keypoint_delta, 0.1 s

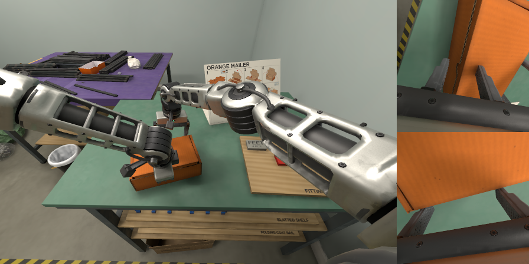R -113 452 458, -12 99 -3, -95 -12 -28, 108. L -111 433 289, -10 94 32, -27 -34 90, 48. Base. Head -15 43. Camera 524, 0 68 74, 100 0 0

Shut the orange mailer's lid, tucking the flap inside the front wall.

R500500500 L496504512511516473509499477 B500500500
